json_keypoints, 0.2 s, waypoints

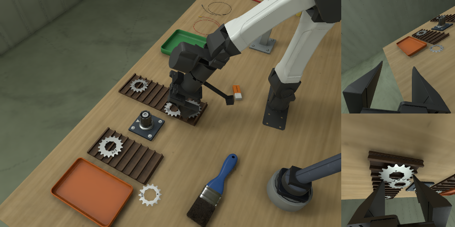R 338 -163 26, 45 14 -88, -31 95 -1, 72. L 282 344 108, 88 -41 -26, -48 -69 -55, 75. Camera 188 340 665, 23 -57 -79, -93 -37 -1
{"right": {"points": [284.0, -179.6, 131.5, 352.1, -206.2, 25.9, 323.4, -119.0, 25.3]}, "left": {"points": [176.6, 393.0, 139.1, 258.9, 311.5, 82.3, 304.5, 376.7, 134.2]}}

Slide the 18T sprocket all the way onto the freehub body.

{"right": {"points": [290.4, -176.9, 136.6, 351.4, -204.3, 27.7, 324.0, -121.3, 26.6]}}
